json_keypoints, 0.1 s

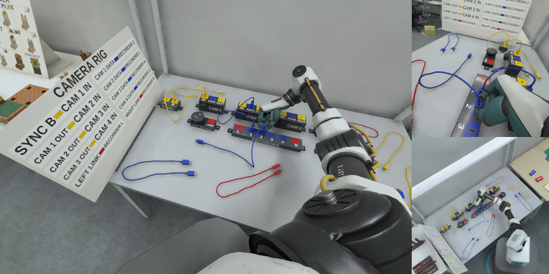R 387 -496 834, -32 33 -89, 74 68 -1, 0, tips 12 36 123, 16 56 125, 7 45 63, -10 43 56, -22 42 51. Base. Head -29 50. Camera 85 -40 1403, 52 -31 -80, -48 -88 3
{"arm": {"points": [425.1, -534.8, 941.3, 379.6, -502.4, 834.6, 394.4, -488.9, 834.3], "thumb": [12.1, 36.0, 123.5], "index": [16.2, 55.7, 125.2], "middle": [6.8, 45.0, 62.7], "ring": [-10.5, 43.0, 55.9], "little": [-21.8, 41.6, 51.0]}, "base": [0.0, 0.0, 0.000], "head": [-0.499, 0.867]}

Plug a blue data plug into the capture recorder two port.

{"arm": {"points": [425.2, -534.6, 943.5, 379.1, -502.5, 836.9, 394.3, -488.7, 836.5], "thumb": [18.8, 63.9, 111.6], "index": [22.2, 27.9, 111.4], "middle": [6.7, 44.7, 63.3], "ring": [-10.6, 42.7, 55.8], "little": [-21.2, 41.4, 51.2]}, "base": [0.0, 0.3, 0.000]}
